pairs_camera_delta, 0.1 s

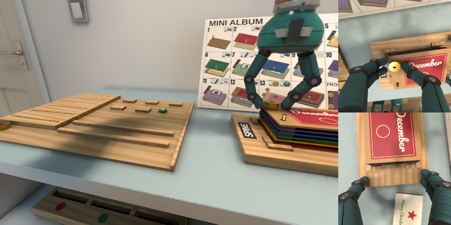R 354 35 251, -35 82 45, 26 -37 89, 114, tips 0 -66 145, 12 65 147, -12 65 146. L 203 -24 302, 1 93 36, 91 14 -39, 29, tips 0 23 146, 12 -22 147, -12 -23 147. Base. Head 30 21. Camera 1018, 0 -93 -36

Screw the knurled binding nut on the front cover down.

R: position x=+0 y=+5 z=+1 rotation rx=+0.5 ry=+0.2 rz=-0.3 grip=-2 thumb thumb_x=+0 thumb_y=+2 thumb_z=+1 index index_x=+0 index_y=+1 index_z=+0 middle middle_x=+0 middle_y=+0 middle_z=+0 | L: position x=+0 y=+0 z=+0 grip=-9 thumb thumb_x=+0 thumb_y=-5 thumb_z=+0 index index_x=+0 index_y=+5 index_z=+0 middle middle_x=+0 middle_y=+5 middle_z=+0 | base forward=+0 left=+0 turn_left=+0.0 | head pan=+0.1 tilt=-0.1
